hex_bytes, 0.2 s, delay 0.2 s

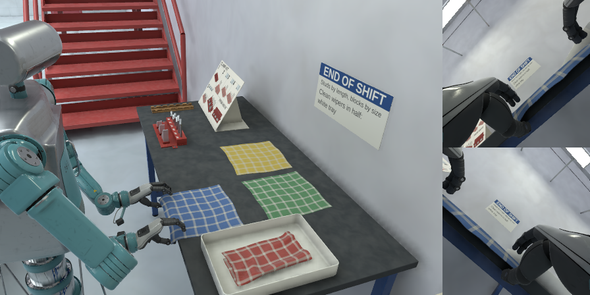R -131 831 879, 80 53 28, 50 -85 18, 47, tips 15 16 125, 21 77 125, 5 78 125. L -199 836 1079, 80 53 28, -50 85 -17, 47, tips 15 -16 124, 21 -78 125, 4 -78 125. Base. Camera 834, 1 49 87, 100 -2 0

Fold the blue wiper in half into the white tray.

7FE8237BE8008008009BE80181B7FD8007EE7FA8007F37FA8047C77A58008008009B18017EB7FD8008127FA80080D7F9800800800
